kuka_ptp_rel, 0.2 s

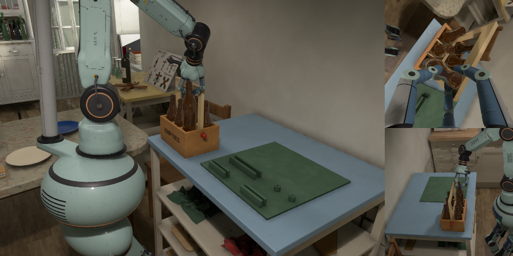R joints 45 -7 130 45 60 -55, 320 -122 282, 40 38 -84, 90 -33 28, 26, tips 0 -23 146, 18 9 145, -19 9 146. Torso joints 292. Base. Camera -635 -735 596, 78 49 -39, 53 -85 1

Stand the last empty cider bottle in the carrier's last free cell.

PTP_REL {A1 -0.07, A2 0.30, A3 0.33, A4 0.28, A5 -0.49, A6 -0.47}
GRIP(11.2)
